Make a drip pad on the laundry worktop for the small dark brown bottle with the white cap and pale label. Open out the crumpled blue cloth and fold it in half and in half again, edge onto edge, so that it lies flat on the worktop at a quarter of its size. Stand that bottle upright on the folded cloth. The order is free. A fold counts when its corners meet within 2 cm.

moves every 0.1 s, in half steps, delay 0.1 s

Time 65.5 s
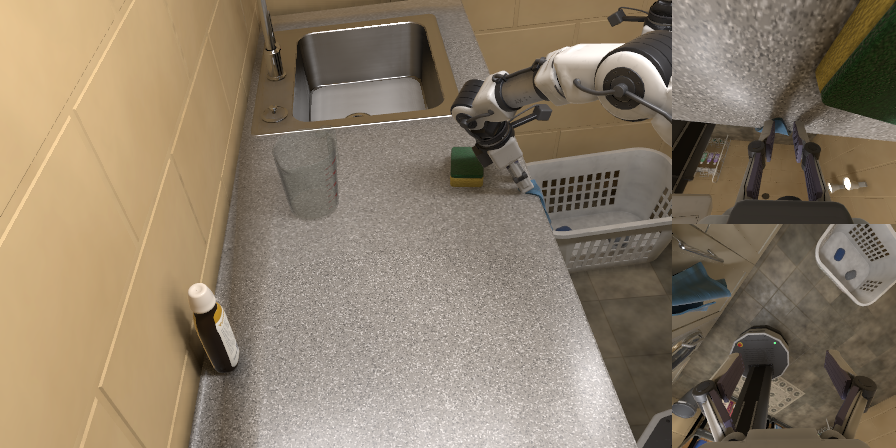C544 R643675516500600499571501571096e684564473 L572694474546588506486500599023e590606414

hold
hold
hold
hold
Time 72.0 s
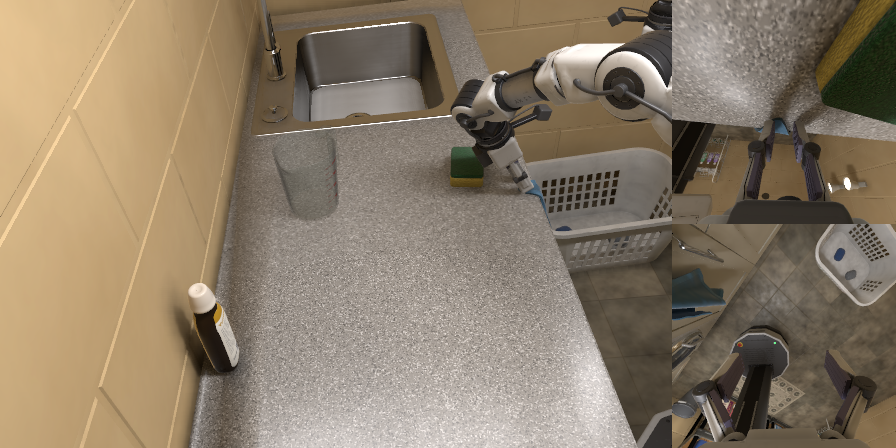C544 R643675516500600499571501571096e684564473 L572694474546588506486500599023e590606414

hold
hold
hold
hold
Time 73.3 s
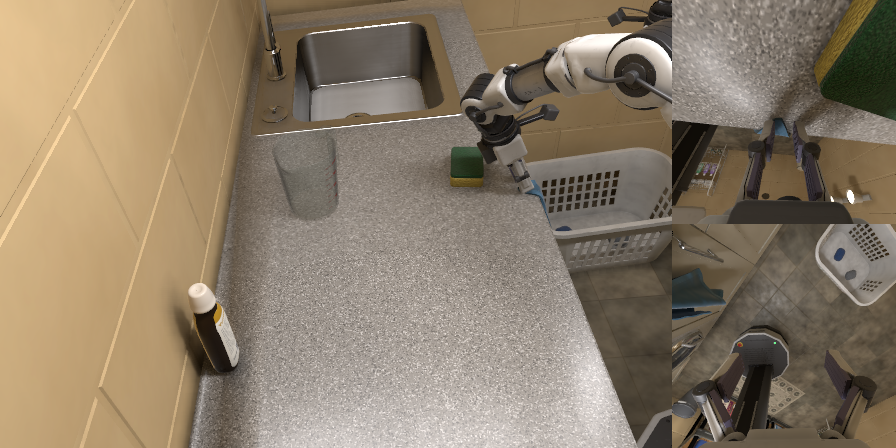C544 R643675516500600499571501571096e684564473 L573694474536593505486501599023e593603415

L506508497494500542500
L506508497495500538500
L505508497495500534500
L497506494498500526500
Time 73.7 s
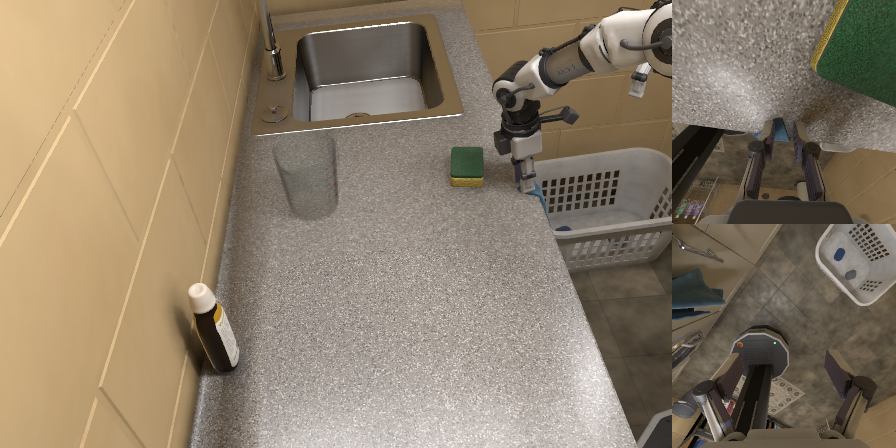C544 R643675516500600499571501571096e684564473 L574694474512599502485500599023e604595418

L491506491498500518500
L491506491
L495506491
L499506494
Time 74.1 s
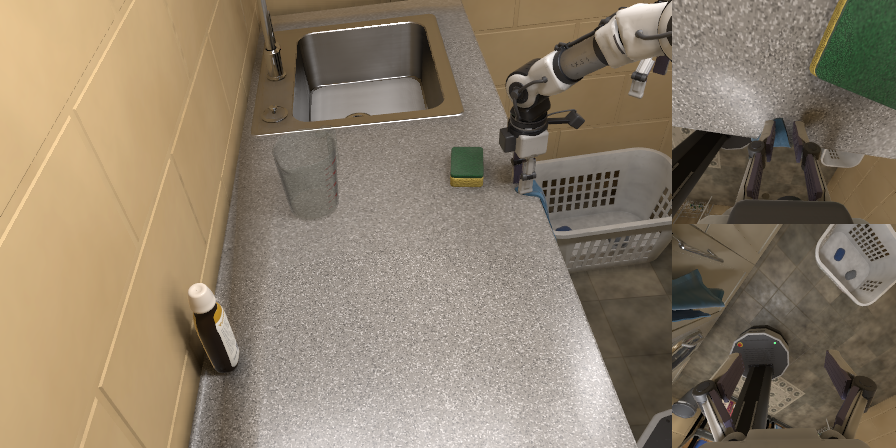C544 R643675516500600499571501571096e684564473 L572695474502600500485500599023e609593419

hold
hold
hold
hold
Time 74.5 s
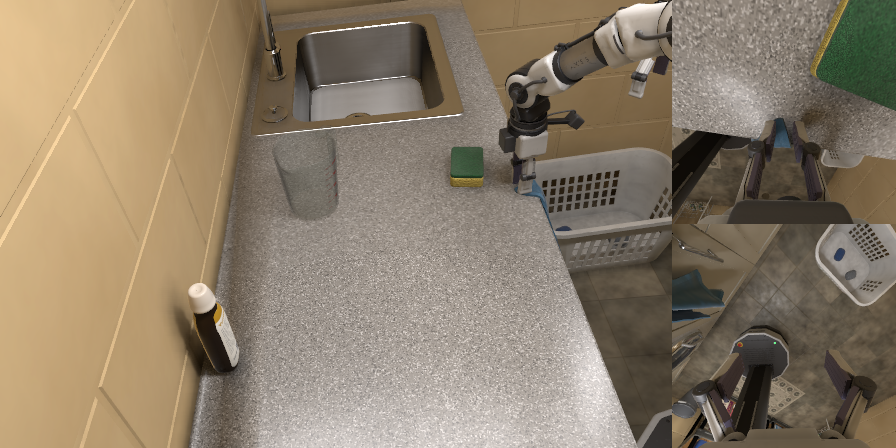C544 R643675516500600499571501571096e684564473 L572695474502600500485500599023e609593419

hold
hold
hold
hold
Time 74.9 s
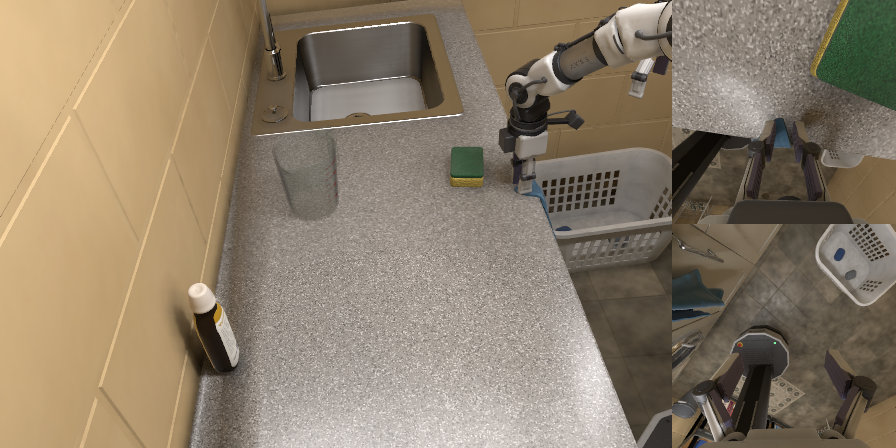C544 R643675516500600499571501571096e684564473 L572695473502600500485501599023e609593419

hold
hold
hold
hold
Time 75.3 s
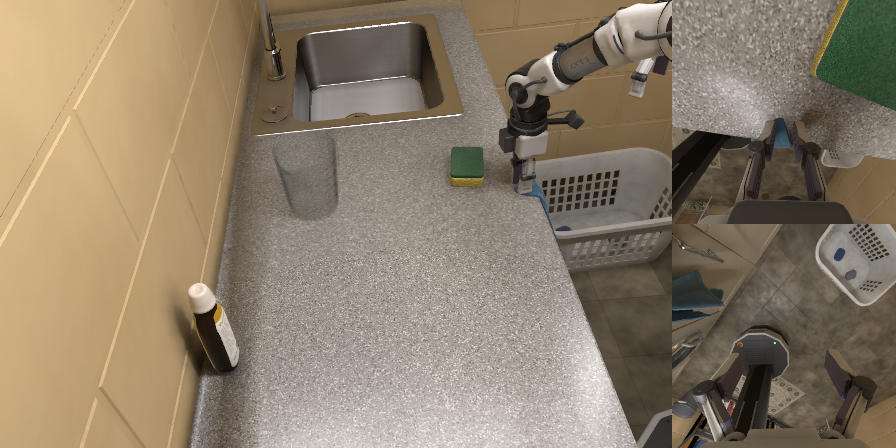C544 R643675516500600499571501571096e684564473 L572695474502600500485501599023e609593419

hold
hold
hold
hold
L489506464502504502500
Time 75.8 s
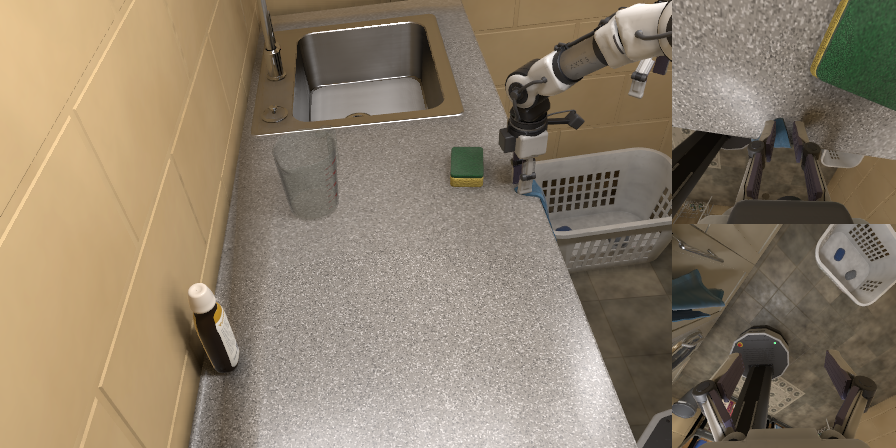C544 R643675516500600499571501571096e684564473 L572695474502600500485501599023e609593419

L477506432501508504500
L477506404501508504500
L486504397499508504500
L496504393
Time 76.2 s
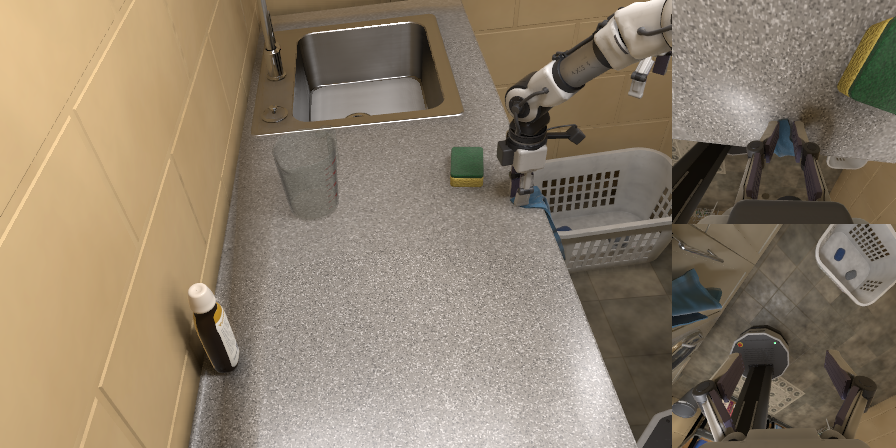C544 R643675516500600499571501571096e684564473 L569695462500600501489499599022e607588415

L500504393498506502500
L502504393498506502500
L502504395500508502500
L502504393500506502500
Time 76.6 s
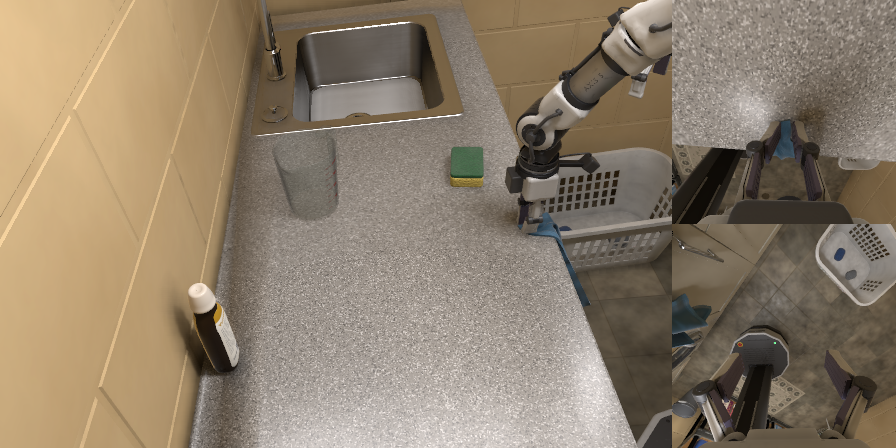C544 R643675516500600499571501571096e684564473 L569695443499600500493499600021e605579407

L500502393498506502500
L500504393498506502500
L496504395498506502500
L481504401498504502500
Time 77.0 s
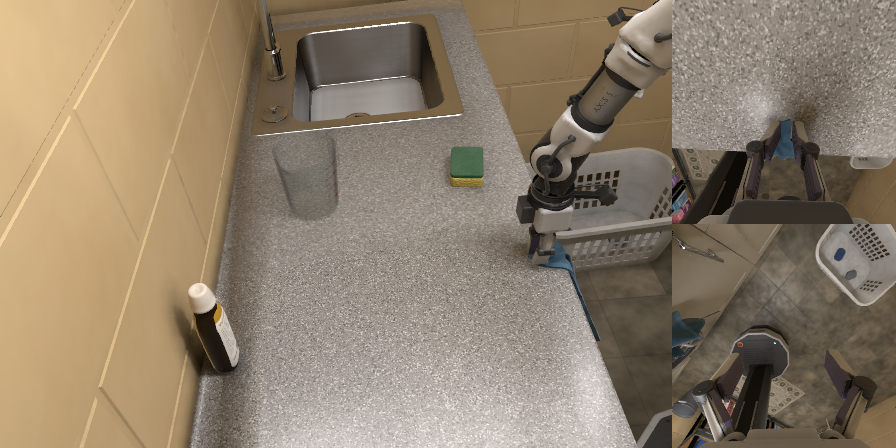C544 R643675516500600499571501571096e684564473 L569695424498600501497499600021e599572397

L460502408498504502500
L443504428
L439504447
L455504472
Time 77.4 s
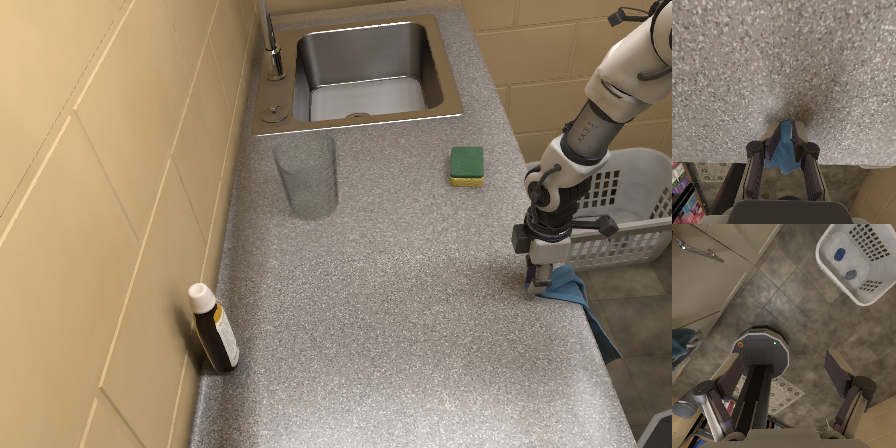C544 R643674516500600499571501571096e684564473 L562695409498600501500499600021e586569379

hold
hold
hold
hold
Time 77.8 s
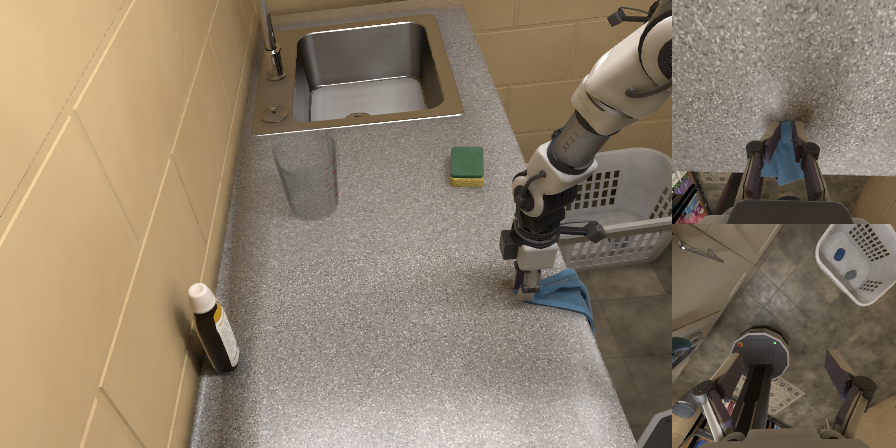C544 R643675517500600499571501571096e684564473 L558695407497600500499500600022e581571374

L497504492
hold
hold
hold
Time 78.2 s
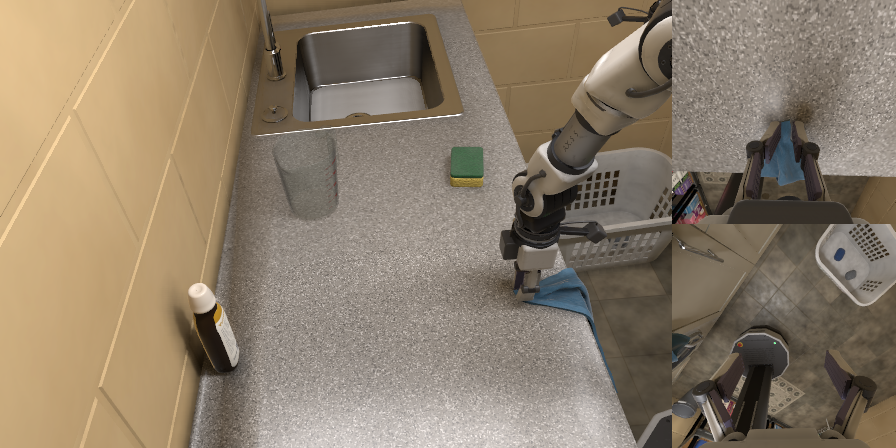C544 R643675516500600499571501571096e684564473 L558695407497600500499500600021e581571374

hold
hold
hold
hold
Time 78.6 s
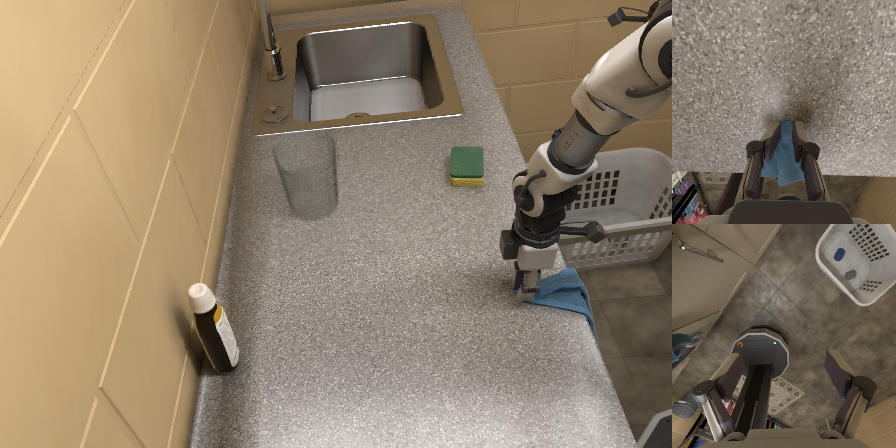C544 R643675516500600499571501571096e684564473 L558695407497600500499500600021e581571374

hold
hold
hold
hold
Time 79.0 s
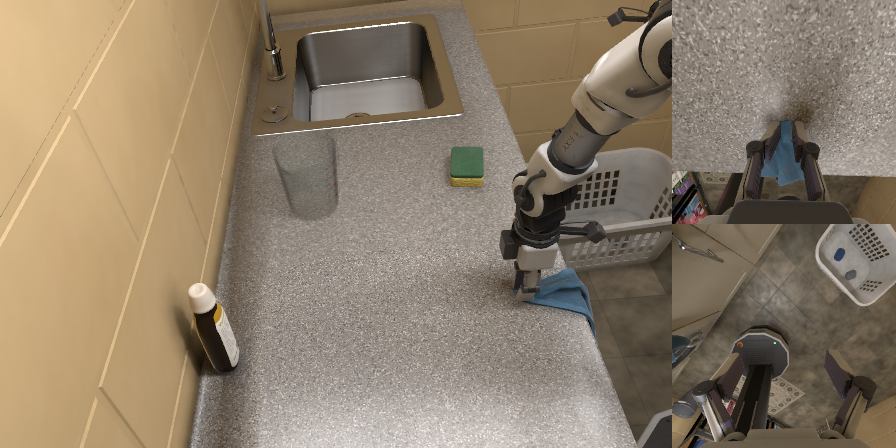C544 R643675516500600499571501571096e684564473 L558695407497600500499500600021e581571374

hold
hold
hold
hold
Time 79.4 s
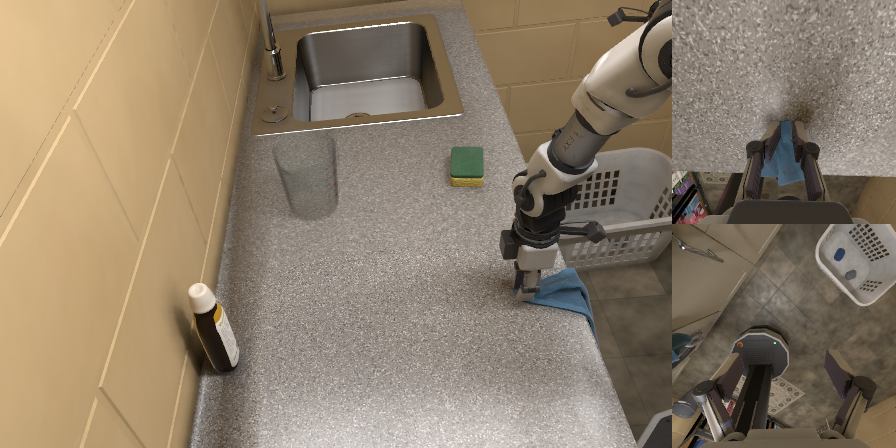C544 R643675516500600499571501571096e684564473 L558695407497600500499500600021e581571374

hold
hold
hold
hold
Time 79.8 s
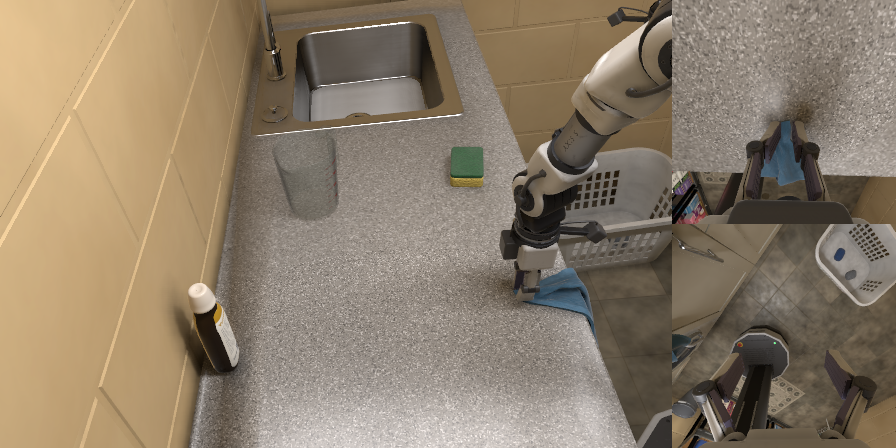C544 R643675516500600499571501571096e684564473 L558695407497600500499500600021e581571374

hold
hold
hold
hold
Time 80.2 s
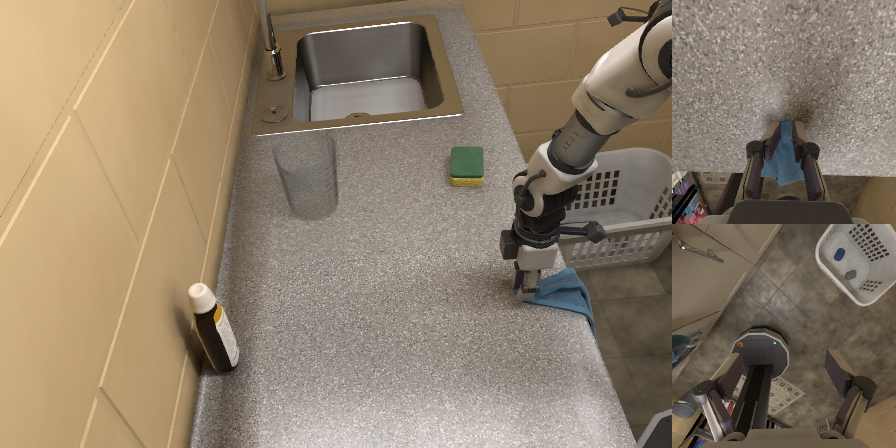C544 R643675516500600499571501571096e684564473 L558695407497600500499500600021e581571374

hold
hold
hold
hold
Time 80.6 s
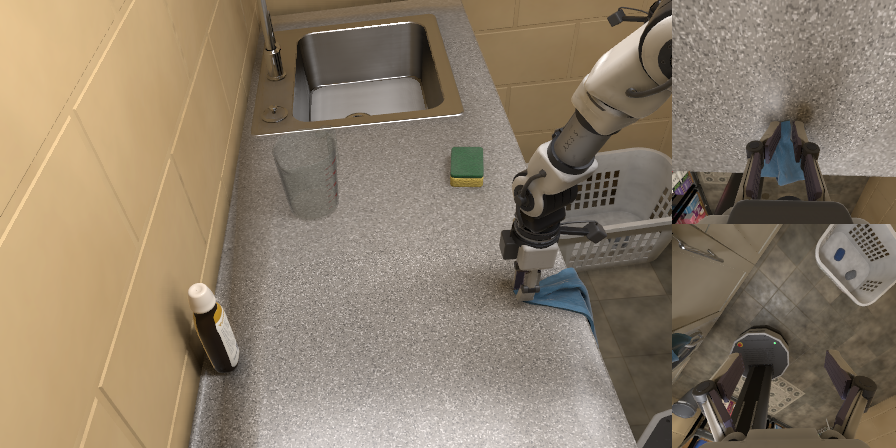C544 R643675516500600499571501571096e684564473 L558695407497600500499500600021e581571374

hold
hold
hold
hold
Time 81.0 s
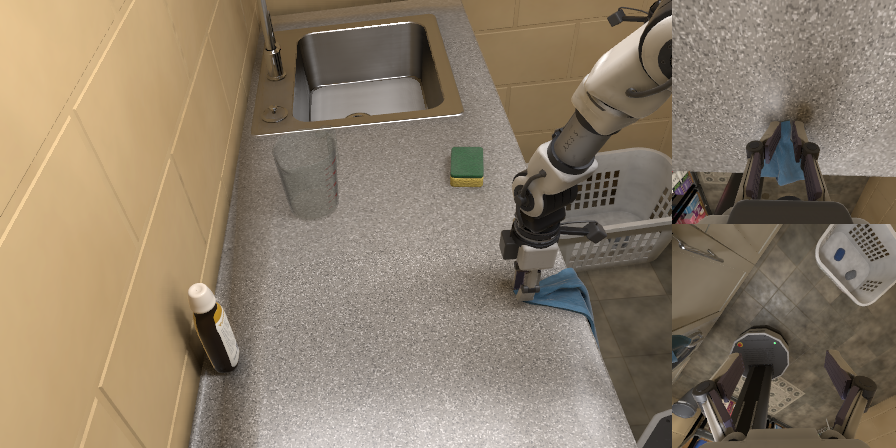C544 R643675516500600499571501571096e684564473 L558695407497600500499500600021e581571374

hold
hold
hold
hold
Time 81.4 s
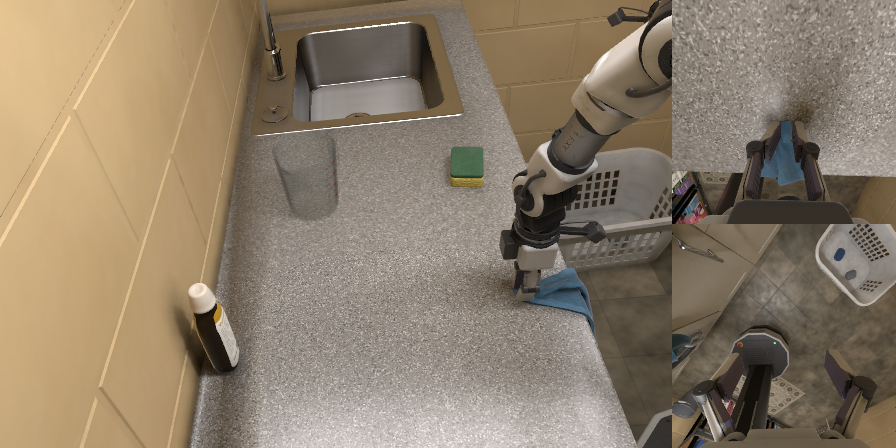C544 R643675516500600499571501571096e684564473 L558695407497600500499500600021e581571374

hold
hold
hold
hold
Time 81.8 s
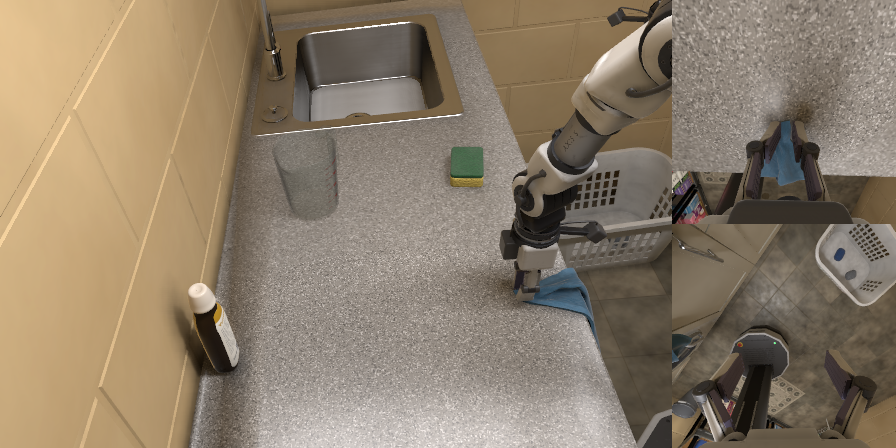C544 R643675516500600499571501571096e684564473 L558695407497600500499500600021e581571374

hold
hold
hold
hold
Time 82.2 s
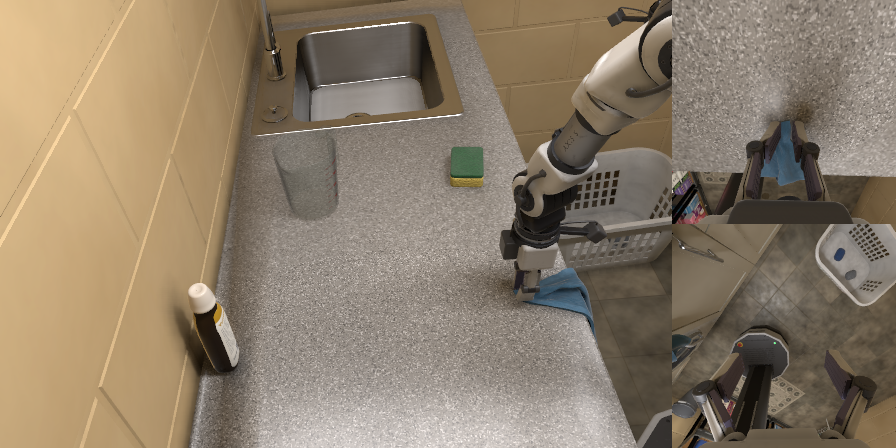C544 R643675516500600499571501571096e684564473 L558695407497600500499500600021e581571374

hold
hold
hold
hold
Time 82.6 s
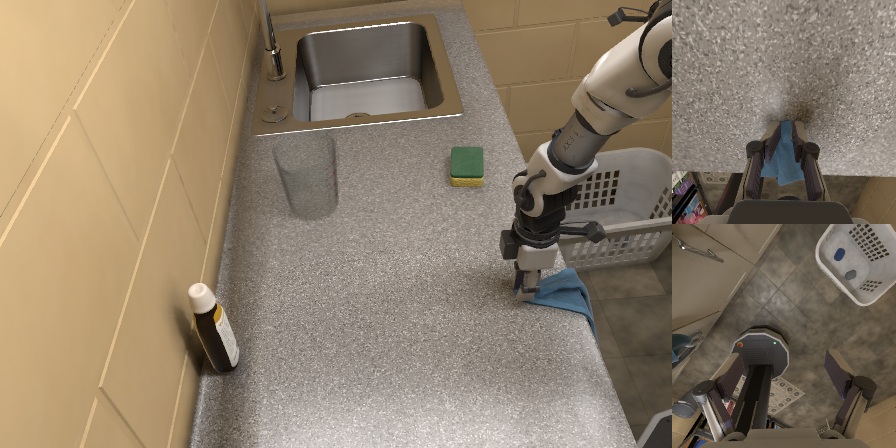C544 R643675516500600499571501571096e684564473 L558695407497600500499500600021e581571374

hold
hold
hold
hold
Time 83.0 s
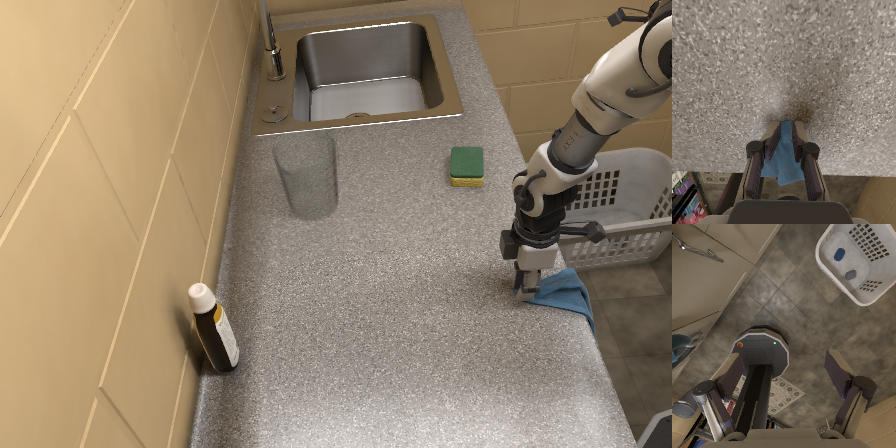C544 R643675516500600499571501571096e684564473 L558695407497600500499500600021e581571374

hold
hold
hold
hold
